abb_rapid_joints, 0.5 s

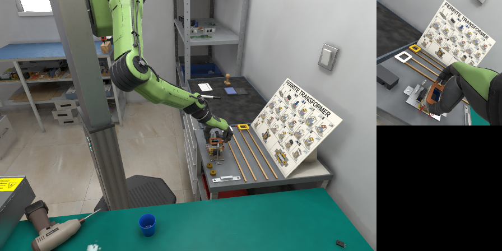R joints -40 49 100 -30 68, 282 -442 923, 4 0 -100, 90 -44 3, 60, tips 15 6 124, 24 81 126, 6 81 125, -10 38 62. Torso joints 934. Base. Camera -263 -1055 1519, 46 71 -54, 84 -55 -1
MoveAbsJ [-40.1,48.8,100.1,-30.4,68.2], vmax, fine, tool0;
g_MoveTo 59.6;
Set_thumb [14.9,6.3,124.2];
Set_index [23.9,80.8,125.7];
Set_middle [6.3,81.0,125.2];
Set_ring [-9.6,38.1,62.1];
Set_torso [934.4];
Set_base [0.0,0.0,0.0];

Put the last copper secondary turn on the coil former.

MoveAbsJ [-39.1,47.4,98.3,-29.0,66.9], vmax, fine, tool0;
g_MoveTo 44.7;
Set_thumb [15.7,18.2,123.8];
Set_index [23.4,74.7,125.4];
Set_middle [6.1,75.6,124.2];
Set_ring [-9.7,38.0,62.2];
